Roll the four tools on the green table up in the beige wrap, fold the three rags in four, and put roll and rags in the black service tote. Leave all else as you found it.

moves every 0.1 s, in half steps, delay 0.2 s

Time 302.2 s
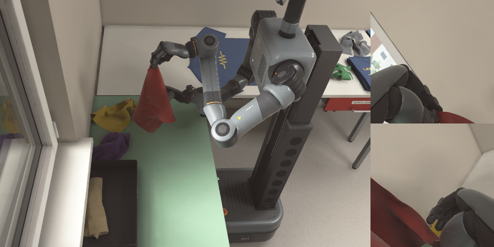C546 R488781558417535457454500589040t517518623i526575625m506575624r485575621e601778616 L488714540433572482569570519000t515459623i524451624m506452625r487452621e557740477

hold
Rt500505500i500495500m500496500r500494500
hold
Rm500496500
Rt500504500i500495500m500496500r501494500
Ri500495500m500496500r501494500
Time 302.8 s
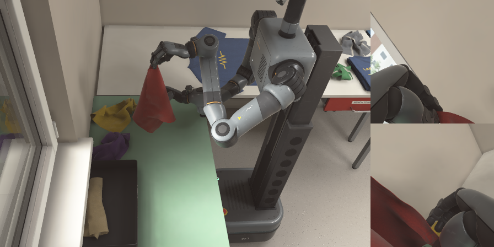C546 R487781558417535457454500589033t517522623i526571625m506571624r485570621e601778616 L488714540433572482569570519000t515459623i524451624m506452625r487452621e557740477

Rt500503500m500496500r501494500
Rt500504500i500495500m500496500r501494500
Ri500495500m500496500r501494500
Rt500504500i500495500m500496500r501494500
Rt500504500i500495500m500496500r501494500
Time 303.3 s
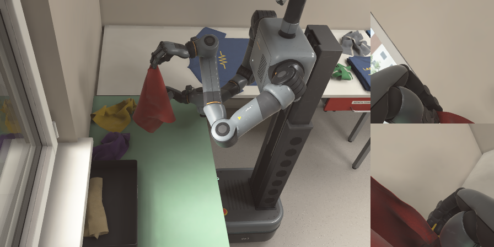C546 R487781558417535457454500589022t517526623i525564625m506566624r486562621e601778616 L488714540433572482569570519000t515459623i524451624m506452625r487452621e557740477

Rt500504500i500495500m500496500r501494500
Rt500504500i500495500m500496500r500494499
Rt500504500i500495500m500496500
Rt500504500i499495500m500496500
Rt500504500i500495500m500496500
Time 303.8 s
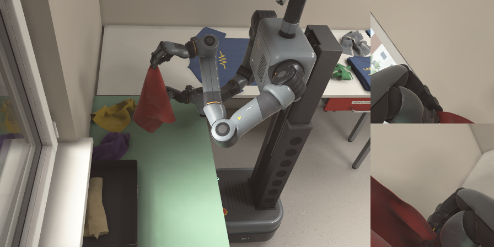C546 R487781558417535457454500589011t517532623i524558625m506560624r487553621e601778616 L488714540433572482569570519000t515459623i524451624m506452625r487452621e557740477

Rt500504500i499494499m500495500r500496500
Rt500505500i499494499m500495500
Rt500505500m500495500
Rt500506500m500495500
Rt500504500m500495500
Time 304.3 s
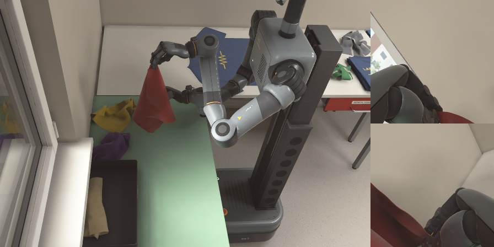C546 R487781558417535457454500589000t517536624i524551625m506553625r487548621e601778616 L488714540433572482569570519000t515459623i524451624m506452625r487452621e557740477

Rt501514495i499491497m500496498
Rt503527489i499484493m500492495
Rt505536483i498479490m500490494
hold
hold
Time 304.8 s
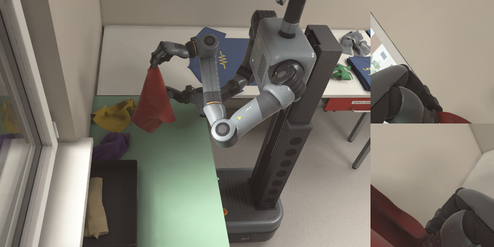C546 R487781558417535457454500589000t516537624i524551625m506551625r487548621e601778616 L488714540433572482569570519000t515459623i524451624m506452625r487452621e557740477

Rt506533484
hold
hold
hold
hold
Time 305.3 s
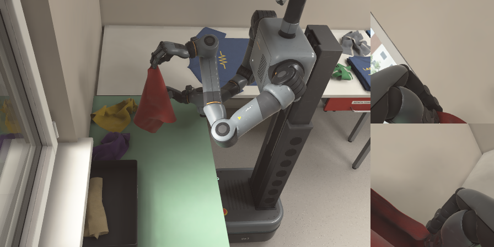C546 R487781558417535457454500589000t515540624i524550625m506552626r487548621e601778616 L488714540433572482569570519000t515459623i524451624m506452625r487452621e557740477

hold
hold
hold
hold
hold
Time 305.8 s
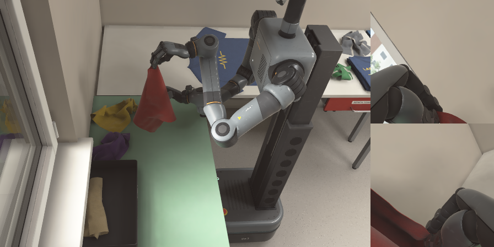C546 R487781558417535457454500589000t515540624i524550625m506552626r487548621e601778616 L488714540433572482569570519000t515459623i524451624m506452625r487452621e557740477

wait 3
R497494503504498495500e492500509 L499502494498502499500
R495488509509492492500e485500521 L499504486500502497500
R493482515516488490500e478498533 L498506477501502496500
R492478516519484487500e470494540 L497508475499502494500
R490476518520482485500e465492543 L497510472498502493500
R490476518520482485500e469492534 L497508472499502494500
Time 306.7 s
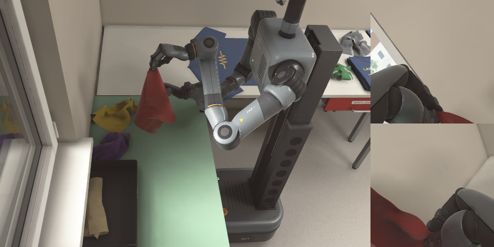C546 R487779560421542456450497586000t515540624i524549625m506552626r487548621e598778620 L488715537434573483571568518000t515459623i524451624m506452625r487452621e558741475

R490476518520484485500e477494522 L497510472499504494500
R490476518520484485500e477494515 L497508472499504494500
R490476518521484486500e483496505 L497510469499502494500
R490476518521484486500e482496503 L497508472499502494500
R490476518520482485500 L497510472498502493500
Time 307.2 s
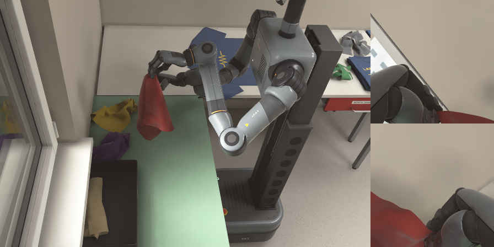C546 R484773565437562454434489575000t515540624i524549625m506553626r487548621e590776629 L487718529438577484575564515000t515459623i524451624m506451625r487452621e564741468

R490476518520482485500 L496510473498502493500
R489476520520484485500 L496510471499502494500
R489476517521484486500 L497510472499504494500e522494476
R492476509523484493500 L496514476499504494500
R493474505524484499500 L495520481498502493500
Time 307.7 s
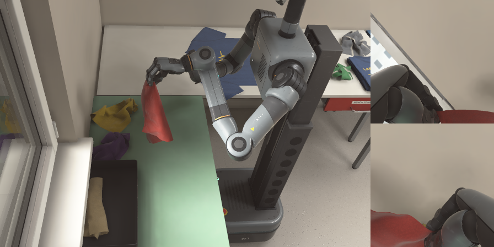C546 R482767570453578458422486561000t514541623i524549625m506553626r487548621e583774631 L486720521442580485579559513000t515459623i524451624m506451625r487452621e569742463

R495472503524484502500 L495522483498502493500
R493472502526484503500 L495522483498502493500m500511494
R494474501526484503500 L495522483498502493500
R494474501526484503500 L495524483498502493500
R494472501525482505500 L495522483499504494500
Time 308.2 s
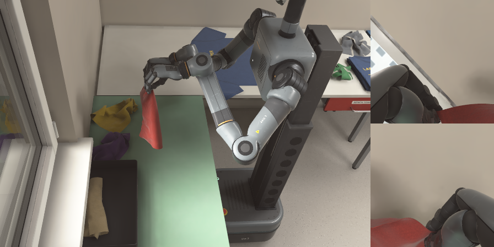C546 R480760572459587471414474544000t514541623i524549625m506554626r487548621e574770634 L485726516447583485583555510000t515459623i524451624m506451625r487452621e574742459

R496472502526482503500 L494522482498504496500
R496474502524484502500 L495522483497502495500
R494474501523484503500 L495522483498502493500
R494474501525484505500e470474517 L495522483498504493500
R496474502526484503500t507530485 L495522483498504493500
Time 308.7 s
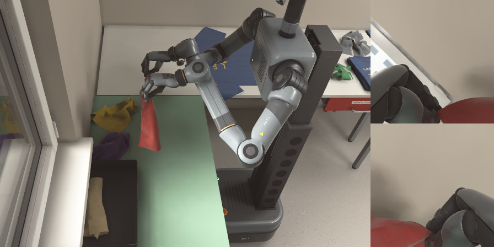C546 R478753573460591486410464522000t514542623i524549624m506554626r487548621e566765638 L484732512451586484586550507000t515459623i524451624m506451626r487452621e578742456

R496474502524484502500 L495522483499502494500
R494474501524484502500 L495524483498502493500
R494474501526484503500 L495522483498502493500
R494474501523484503500m500486493 L495520483498502493500e510492488
R496480502519488502500 L497516487498502496500
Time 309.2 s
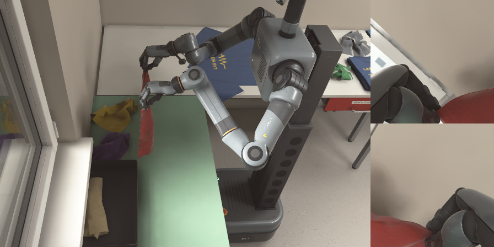C546 R477746574459591501409459499000t514542623i524549624m506554627r487548621e559758641 L483739507457589484590544503000t515459623i524451624m506451626r487452621e581742454

R499488502512492502500 L498510493
R500494500 L500506497
R500498500502498501500 L501502498500500497500
L500500500
hold
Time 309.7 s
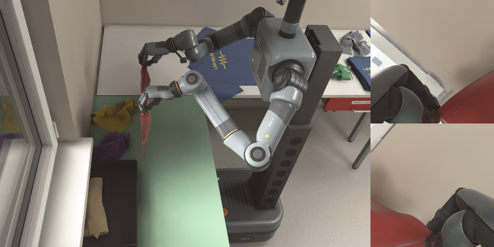C546 R476742574457590509410458487000t514542623i524548624m506554627r487548621e555754643 L482742505459590484591542502000t515459623i524451624m506451626r487452621e583741452

hold
hold
hold
hold
hold
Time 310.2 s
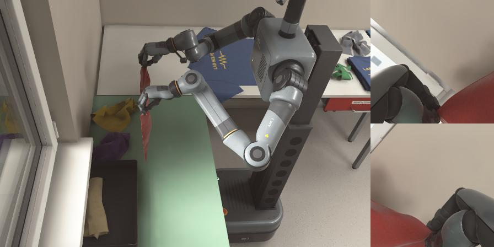C546 R476742574457590509410458486000t514542623i524548624m506554627r487548621e555754643 L482742505460590484591541502000t515459623i524451624m506451626r487452621e583741452

hold
hold
hold
hold
hold
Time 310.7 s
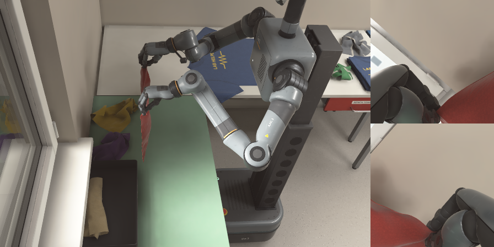C546 R476742574457590509410458486000t514542623i524548624m506554627r487548621e555754643 L482742505460590484591541502000t515459623i524451624m506451626r487452621e583741452

hold
hold
R500508500501500498500 L500510500
R499520502 L500522500
R499532502500500497500 L498532499500500497500
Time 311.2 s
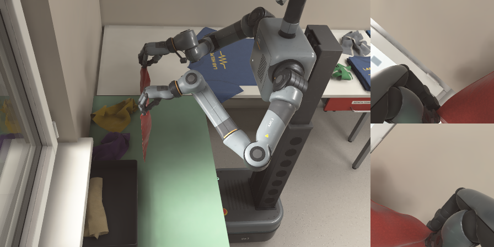C546 R476742574457590509410458486000t514542623i524548624m506554627r487548621e555754643 L482742505459590484591541502000t515459623i524451624m506451626r487452621e583741452

R499540502499502494500 L498538499
R499542502 L498542499501500496500
R497542500501500496500e509506508 L498544499
R500542500501500496500e509504508 L500542500500500497500
R504540501501500496500 L503542500501500496500
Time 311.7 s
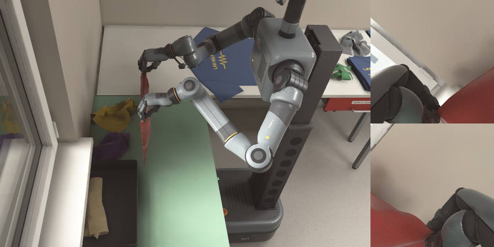C546 R476751574460591509409461487000t514542623i524549624m506554627r487548621e558756644 L482751504462591484592539502000t515459623i524451624m506451626r487452621e585744453

R514536501501500496500 L513536500501500496500
R526532503501502496500 L526530503501500496500
R532528503500502497500 L533528504501500496500
R534528502499500494500 L534528502499498494500e522502492
R532528503 L532530503
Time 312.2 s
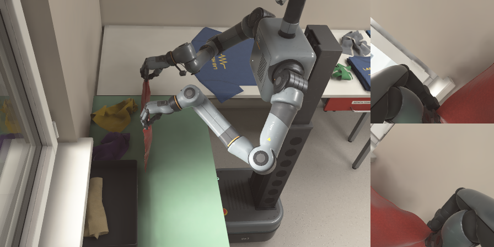C546 R478761575463592510407465487000t514542623i524549624m506555627r487548621e562758646 L484762505465592485593536503000t515459623i524451624m506451626r487452621e589747453

R532528503501500496500 L530530501499500494500
R532530503501502496500 L530530501
R532528503499502494500 L532530503501500496500
R532528503499500494500 L532530503499498494500
R532528503502500494500 L532528503499498494500
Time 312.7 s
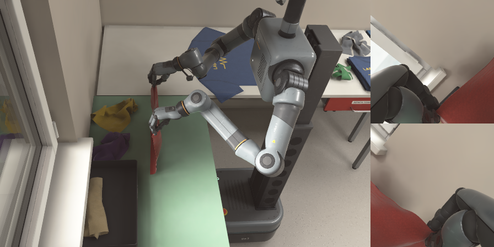C546 R488770575467594511406469488000t514542623i524549624m506555627r487548621e568762648 L494770505469594484595532503000t515459623i524451624m506451626r487452621e596748452

R530530504502502494500 L530528504502500494500
R532530503501502496500e520504511 L530530504502500494500
R532530503499500494500 L532530503499500494500
R530528504499500494500 L532530503499500494500t506471486
R532528503501500496500 L529528503499498494500
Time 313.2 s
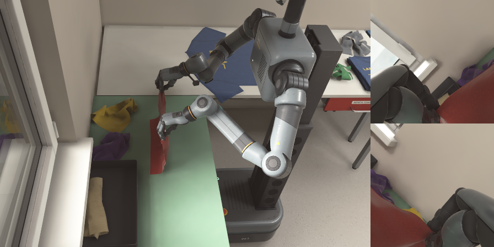C546 R497778576472595511404473488000t514542623i524549624m506555627r487548621e574764650 L503778506474595485596527504000t515458623i524451624m506451626r487452621e603750451

R530528501501500496500 L530530501499498494500e519500495
R529532503499502494500 L530530501501500496500
R529532503499502494500 L529532503501500496500
R529530503501500496500 L529532503499500494500
R530532504502500494500 L529532503499500494500
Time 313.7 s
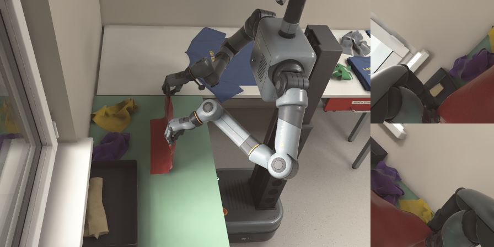C546 R504785577476596511403477489000t514542623i524549624m506555627r487548621e581766652 L510786507478596485597523505000t515458623i524451624m506450626r487452621e608750451

R529532503 L529532503501498496500
R529532503501502496500 L529532503501498496500
R529532503499502494500e516500508 L530532501501500493500
R530532501499500494500 L530532501
R529530503501500496500 L529532503501500496500
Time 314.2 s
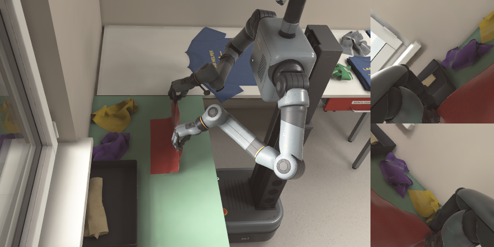C546 R513795578481597512402482489000t514542623i524549624m506555627r487548621e587767654 L519795507483597485598519506000t515458623i524451624m506450626r487452621e614752452

R529530503501502496500 L526530503501498496500
R522524502501502496500 L522524502e508498499
R514516501 L514516501500500497500e505496497
R507508501 L506508499
hold
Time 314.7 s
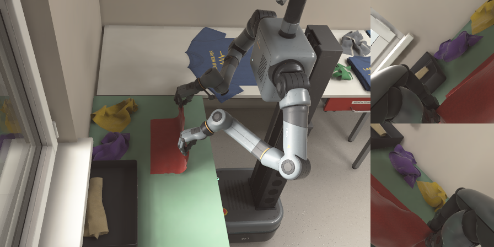C546 R520802578485598513402486490000t514542623i524549624m506555627r487548621e592767655 L526803508486598485599515507000t515458623i524451625m506450626r487452621e619752452

hold
hold
hold
hold
R498500499
